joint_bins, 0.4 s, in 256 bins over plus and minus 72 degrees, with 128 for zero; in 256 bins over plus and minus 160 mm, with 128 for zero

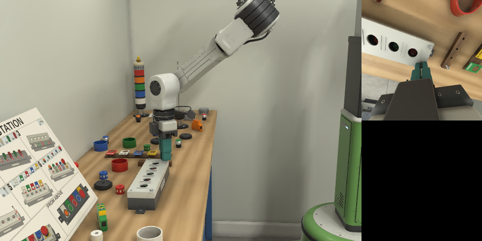R joints -90 86 132 115 115 55 116, 628 303 65, 0 0 -100, 50 -87 0, 7. Torso joints 540. Base. Camera 435 1451 459, 12 -97 -23, -99 -12 -3

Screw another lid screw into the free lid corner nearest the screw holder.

128 128 128 128 127 128 195 60 127 128 128 128
